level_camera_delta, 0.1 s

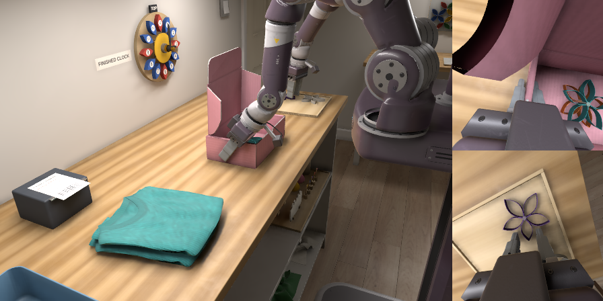R 268 462 1498, -11 99 9, 66 0 75, 36. L -14 462 939, -54 82 22, 45 6 89, 15. Base. Camera 492, -1 43 90, 100 3 0

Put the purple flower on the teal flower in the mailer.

R500509500501500500500 L499503500500500501497 B500500500
